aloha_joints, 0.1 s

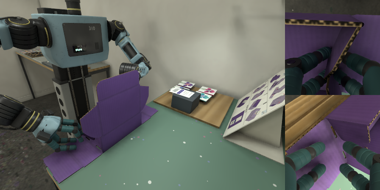R joints 66 92 -101 122 115 -26 -61, 385 -252 35, 34 61 -72, 35 63 70, 24, tips 18 -18 131, 19 22 132, -19 18 131, -19 -18 131. L joints 43 10 -61 93 45 -102 -24, 414 -18 17, 0 -7 -100, -1 100 -7, 0, tips 18 6 130, 19 -8 131, -19 -7 130, -19 8 130. Torso joints 696. Base. Camera 803 -405 416, -55 70 -45, 77 63 3
[0.758, 0.168, -1.063, 1.628, 0.781, -1.782, -0.424, 0.00, 0.018, 0.006, 0.130, 0.019, -0.008, 0.131, -0.019, -0.007, 0.130, -0.019, 0.008, 0.130, 1.146, 1.614, -1.762, 2.126, 2.011, -0.450, -1.071, 0.21, 0.018, -0.018, 0.131, 0.019, 0.022, 0.132, -0.019, 0.018, 0.131, -0.019, -0.018, 0.131, 0.696, 0.000, 0.000, 0.000]

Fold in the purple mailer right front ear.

[0.744, 0.166, -1.075, 1.603, 0.772, -1.752, -0.433, 0.00, 0.019, 0.002, 0.129, 0.019, 0.002, 0.127, -0.019, 0.001, 0.127, -0.019, -0.002, 0.127, 1.237, 1.555, -1.666, 1.872, 2.298, -0.900, -1.493, 0.22, 0.019, -0.017, 0.130, 0.019, 0.020, 0.131, -0.019, 0.019, 0.131, -0.019, -0.018, 0.131, 0.695, 0.000, 0.000, 0.000]
